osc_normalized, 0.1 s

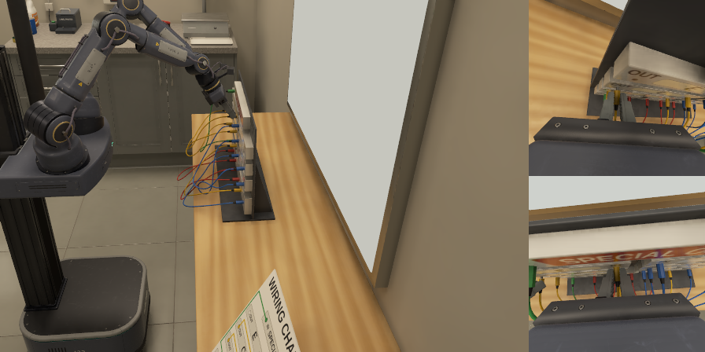R 620 49 256, 55 1 -84, 2 -100 0, 11. L 610 252 195, 56 -25 -79, 1 -95 31, 10. Base. Camera 510 -1553 950, 13 85 -51, 99 -12 4

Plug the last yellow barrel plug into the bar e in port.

[0.000, 0.000, 0.000, 0.000, 0.000, 0.000, 1.00, 0.013, 0.000, 0.002, 0.000, 0.000, 0.000, 1.00, 0.000, 0.000, 0.000]
